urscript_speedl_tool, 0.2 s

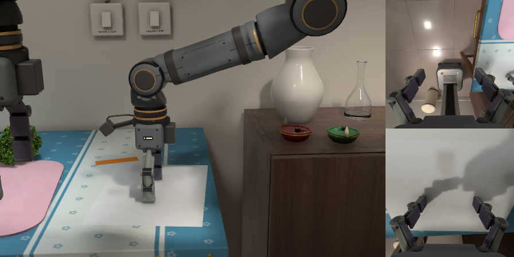R -85 390 902, 0 100 0, 6 0 100, 101. L -217 212 527, 0 100 0, -4 0 100, 106. Camera 393, 0 28 96, 100 1 0

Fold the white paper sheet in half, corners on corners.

speedl(in_tool([0.000, 0.001, 0.004, 0.00, 0.00, 0.00]), a=5) # right
rq_move(14) # right
speedl(in_tool([0.000, 0.000, 0.000, 0.00, 0.00, 0.00]), a=5) # left
rq_move(0) # left
